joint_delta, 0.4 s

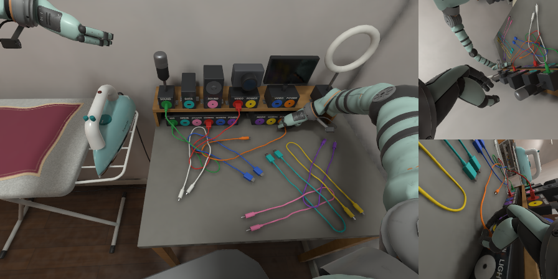R joints 68 64 -124 42 1 65 14, 515 -497 13, 33 -6 -94, 20 98 0, 0, tips 16 30 90, 17 44 91, 5 38 53. L joints 84 32 -32 46 147 -101 -101, 634 47 382, 53 -66 -53, 78 63 0, 20, tips 13 -23 105, 18 -55 105, 4 -56 105. Torso joints 265. Base. Head -19 46. Camera 117 -26 606, 57 -22 -79, -32 -95 3

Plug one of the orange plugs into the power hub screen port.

R492479500455496525503500t499505498i501494497m500500500 L505494499484501496495501t500500500i500500500 B500500500
